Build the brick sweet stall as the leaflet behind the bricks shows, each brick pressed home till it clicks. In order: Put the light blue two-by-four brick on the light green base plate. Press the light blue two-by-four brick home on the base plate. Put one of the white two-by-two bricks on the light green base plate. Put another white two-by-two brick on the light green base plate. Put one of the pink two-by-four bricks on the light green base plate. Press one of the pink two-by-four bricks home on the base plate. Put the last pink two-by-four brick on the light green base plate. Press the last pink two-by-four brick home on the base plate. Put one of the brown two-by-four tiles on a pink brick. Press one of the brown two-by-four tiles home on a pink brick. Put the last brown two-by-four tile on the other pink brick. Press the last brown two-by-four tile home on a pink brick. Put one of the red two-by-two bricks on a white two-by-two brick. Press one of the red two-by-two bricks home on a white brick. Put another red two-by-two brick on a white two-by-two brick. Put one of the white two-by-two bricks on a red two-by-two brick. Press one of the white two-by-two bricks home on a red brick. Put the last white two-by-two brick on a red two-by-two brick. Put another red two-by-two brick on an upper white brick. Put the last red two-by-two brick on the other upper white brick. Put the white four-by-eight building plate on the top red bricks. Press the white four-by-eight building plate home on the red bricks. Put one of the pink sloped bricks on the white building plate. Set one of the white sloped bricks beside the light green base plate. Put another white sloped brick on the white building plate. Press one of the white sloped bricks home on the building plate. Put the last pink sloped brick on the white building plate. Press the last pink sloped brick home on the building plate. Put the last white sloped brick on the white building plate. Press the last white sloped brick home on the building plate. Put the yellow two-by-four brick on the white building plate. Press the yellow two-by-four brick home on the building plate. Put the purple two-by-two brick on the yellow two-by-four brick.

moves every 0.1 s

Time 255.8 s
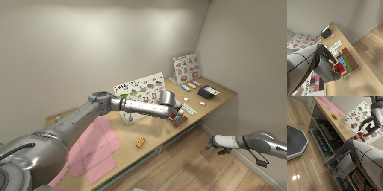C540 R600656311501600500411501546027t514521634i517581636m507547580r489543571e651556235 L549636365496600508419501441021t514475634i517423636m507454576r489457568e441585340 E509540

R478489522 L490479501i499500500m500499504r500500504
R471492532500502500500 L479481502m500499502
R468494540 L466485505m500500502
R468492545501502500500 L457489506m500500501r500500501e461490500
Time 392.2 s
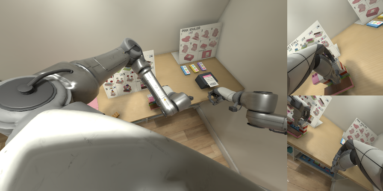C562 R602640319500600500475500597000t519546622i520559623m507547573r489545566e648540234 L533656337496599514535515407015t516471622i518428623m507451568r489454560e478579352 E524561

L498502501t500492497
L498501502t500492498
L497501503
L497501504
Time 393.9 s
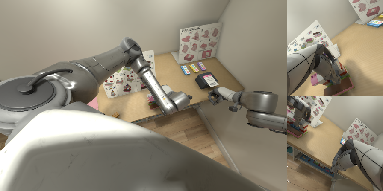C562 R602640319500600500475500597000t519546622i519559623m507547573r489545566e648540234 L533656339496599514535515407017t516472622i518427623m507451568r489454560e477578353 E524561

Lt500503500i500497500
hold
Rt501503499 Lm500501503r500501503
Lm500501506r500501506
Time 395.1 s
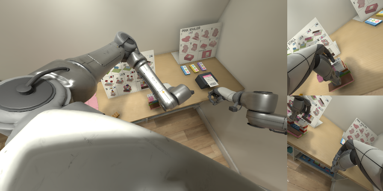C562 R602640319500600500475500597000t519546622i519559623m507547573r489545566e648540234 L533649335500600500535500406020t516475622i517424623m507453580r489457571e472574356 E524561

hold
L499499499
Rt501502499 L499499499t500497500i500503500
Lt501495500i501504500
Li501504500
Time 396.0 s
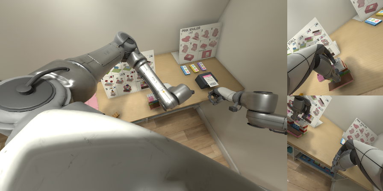C562 R602640319500600500475500597000t519546622i519559623m507547573r489545566e648540234 L533649335500600500535500406009t517467622i518430623m507453580r489457571e471574356 E524561

Lt501495500i501504500
Li501504500
Lt500496500i500504500
Lt501496500i500504500
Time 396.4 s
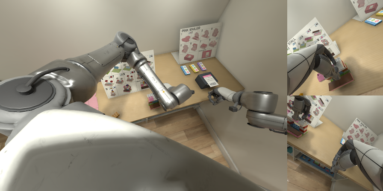C562 R602640319500600500475500597000t519546622i519559623m507547573r489545566e648540234 L533649335500600500535500406001t518462622i519435623m507453580r489457571e472574356 E524561

Lt501496500i500504500
Lt501496500i501504500
Lt501496500i501504500
Lt500496500i500505500
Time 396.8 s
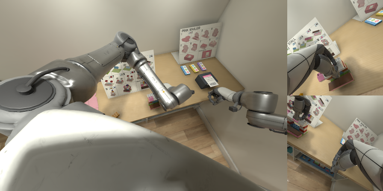C562 R602640319500600500475500597000t519546622i519559623m507547573r489545566e648540234 L533649335500600500535500406000t518457622i520439624m507453580r489457571e472574356 E524561

Li500504500
L499503499t500501500i500502500
L499510499t500497499i500503498
L498514500t500496499m500500497r500499498
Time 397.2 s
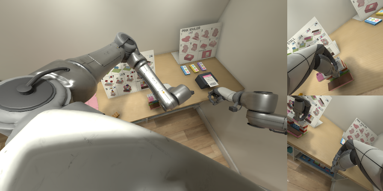C562 R602640319500600500475500597000t519546622i519559623m507547573r489545566e648540234 L533651335500600500535500406000t519456622i519442624m507453580r489457571e472575356 E524561

L497514500t501493498i501505497r500500497
L497512500t500497499i500502499m500500496r500500497
L496514499m500500497r500500497
L496513500i500500501m500500497
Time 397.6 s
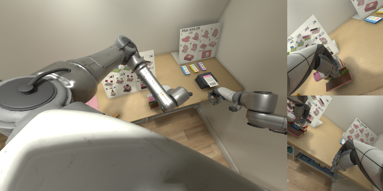C561 R602640320500600500475500597000t519546622i519559623m507547573r489545566e648540235 L533655336500600502535501406000t519456622i520444621m507453576r489457568e472577356 E524561

Lr500499498
L497512499t501497499
Li500498502
Rt500501500 L498507499
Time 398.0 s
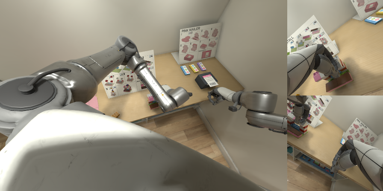C561 R602641320500600500475500597000t519546622i519559623m507547573r489545566e648541235 L533655336500600503535502406000t518457622i520445621m507453574r489456566e472578356 E524561

L499498499t501497499e499496502
L499494499e499493503
Ri501499500 Li500499500
L499496498
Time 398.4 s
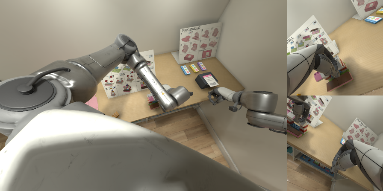C562 R602641319499600500475500597000t519546622i519559623m507547573r489545566e648540234 L532653335500600500535500406000t519455622i520442623m507453574r489456566e471576355 E524561

Rt500502499 Li500501499
Ri500498499 L499498499
hold
hold
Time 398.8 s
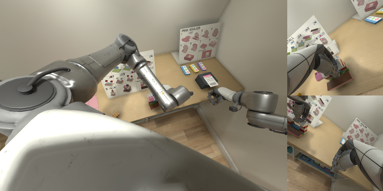C562 R602640319500600500475500597000t519546622i520559623m507547573r489545566e648540234 L533653335500600500535500406000t519455622i520441623m507453574r489456566e472576356 E524561

L499500500
L499500500i500502500
hold
Lt500498500
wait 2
Rt500502499
Ri500498499 Lt500497499
L498493499i500502499
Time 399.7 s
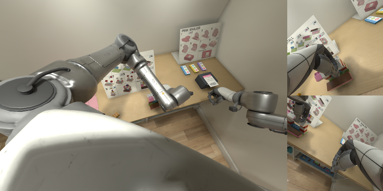C562 R602640319500600500475500597000t519546622i520559623m507547573r489545566e648540234 L533653335500600500535500406000t519455622i520442623m507453574r489456566e472576355 E524561

L498487499
L499480500
L499475500
L499471500e502477506
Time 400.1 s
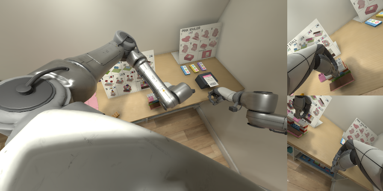C562 R602640319500600500475500597000t519546622i519559623m507547573r489545566e648540234 L533646335500600500535500406000t519455622i519442623m507453574r489456566e471572357 E524561

L499471499e507466507
L499481499e507472505
Rt500503499 L499492499
hold
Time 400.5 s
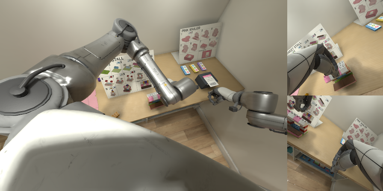C562 R602640319499600500475500597000t519546622i519559623m507547573r489545566e648540234 L533638335500600500535500406000t519455622i519442623m507453574r489456566e473562359 E524561

hold
hold
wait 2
L499500498
hold
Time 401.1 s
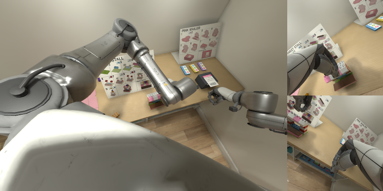C562 R602640319500600500475500597000t519546622i519559623m507547573r489545566e648540234 L533638335500600500535500406000t519455622i519442623m507453574r489456566e473563359 E524561

hold
Rt500502499
hold
Lt500499500i500500501
Lt498509507i498488509m500500501
Lt494526513i496467514m500500502r500500501
Lt491547511i496454510m500499504r500501504
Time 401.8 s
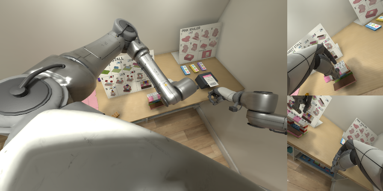C562 R602640319500600500475500597000t519546622i519559623m507547573r489545566e648540234 L533638335500600500535500406017t515470633i516420636m507453575r489456566e473563359 E524561

Li499460501m500500506r500501505
Lt495531498
Lt498515497i501491498r500500502
hold
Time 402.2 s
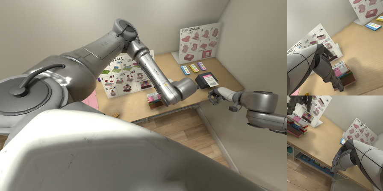C562 R602640319500600500475500597000t519546622i519559623m507547573r489545566e648540234 L533638335500600500535500406070t509508634i516390635m507453580r489457571e473563359 E524561

Li500496499
L496497501500501500500t500497500i500504501
L491493503500504500500t501493500i500509501
L484492508500508499500t501490501i500511501
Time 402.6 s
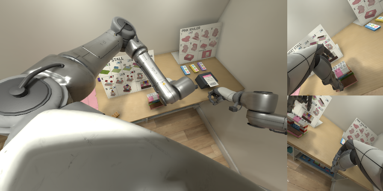C562 R602640319499600500475500597000t519546622i519559623m507547573r489545566e648540234 L531637336500600500532500405064t510504634i516395636m507453580r489457571e471562359 E524561

L478494512500511499500t502490500i500505500
L472497515500514500500t501495500i500504500
L467499518500517500500t501496500i500504500e457482508
L465501519500519500500t500498500i500505500m500500499e449481507
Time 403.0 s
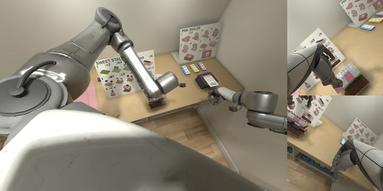C562 R602641319500600500475500597000t519546622i519559623m507547573r489545566e648540234 L519636342500600500511500401053t511497634i516401635m507453580r489457571e457556363 E524561

L464502519500519500500t500492501i500509501m500500497r500500498e446482504
L464504519500519500500t500499500i500501500m499500500r500500501e443486500
L463505519500519500500i500498500r500500501e441486496
L462506518500519500500m500500502e440487492
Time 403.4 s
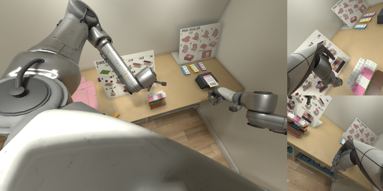C562 R602641319500600500475500597000t519546622i519559623m507547573r489545566e648541234 L505638350499600500483500401050t511495634i516403636m506453580r489457571e434550363 E524561

L461507516500519499500e439486487
L458509514499519499500e438487482
L455511511499519500500e438489478
L452516506500518500500e441494475
